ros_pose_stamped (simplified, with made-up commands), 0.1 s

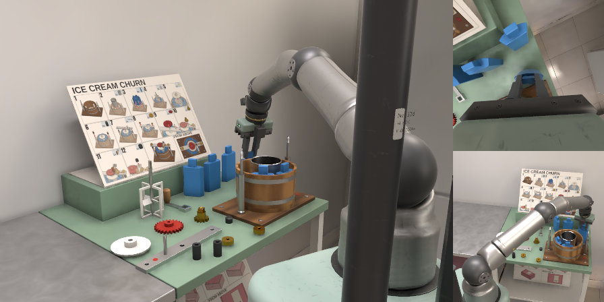R 792 -183 116, 27 1 -96, 4 -100 0, 25. Base. Camera -409 505 512, 86 -43 -27, -45 -89 -1
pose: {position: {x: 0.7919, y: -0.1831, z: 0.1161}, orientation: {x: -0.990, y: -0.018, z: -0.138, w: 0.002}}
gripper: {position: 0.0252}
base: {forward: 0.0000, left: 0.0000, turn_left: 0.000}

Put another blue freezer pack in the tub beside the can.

pose: {position: {x: 0.7919, y: -0.1831, z: 0.1221}, orientation: {x: -0.990, y: -0.018, z: -0.138, w: 0.003}}
gripper: {position: 0.0122}
